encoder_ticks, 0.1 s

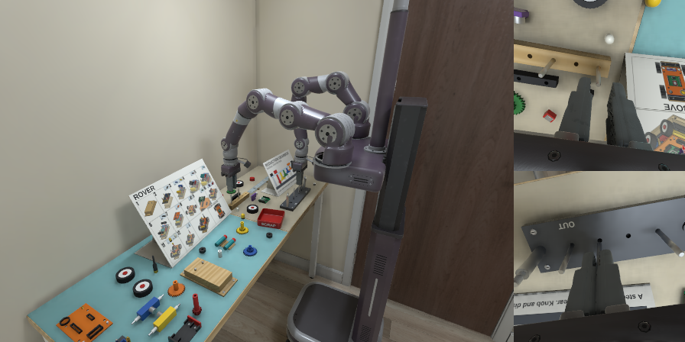R joints -2 38 48 104 0 -10 1, 308 -181 83, 0 0 -100, -1 100 0, 5. L joints -9 77 -14 82 0 34 9, 550 110 121, 0 0 -100, 1 100 0, 20. Torso joints 853. Base. Camera -136 1054 684, 46 -80 -38, -87 -49 -1
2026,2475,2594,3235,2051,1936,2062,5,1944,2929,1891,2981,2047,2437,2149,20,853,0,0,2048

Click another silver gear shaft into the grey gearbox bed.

2024,2483,2597,3229,2051,1930,2064,0,1944,2929,1891,2981,2047,2437,2149,20,853,0,0,2048
